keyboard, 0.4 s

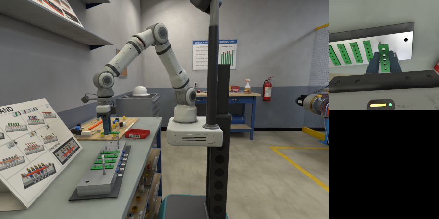R -258 226 744, 0 100 0, -5 0 100, 21. Base. Camera 347, 0 18 98, 100 2 0

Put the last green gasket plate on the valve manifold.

> d6 f37 s10 q2 x11
